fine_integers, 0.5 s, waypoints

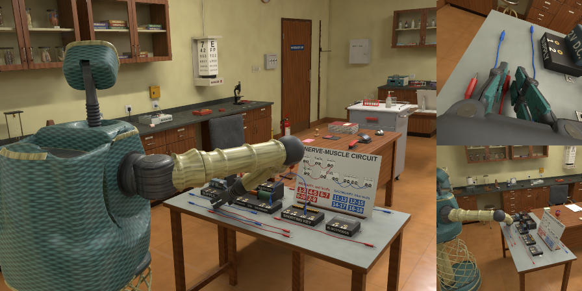R 791 -60 31, 23 78 -58, 96 -28 0, 18. Base. Camera -900 -942 817, 87 44 -24, 44 -90 -4
79104,-5951,3075,-19121,-14358,-9837,1766,0,0,0

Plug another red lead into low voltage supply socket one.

79115,-5977,2759,-19053,-14450,-9710,0,18,2,-7
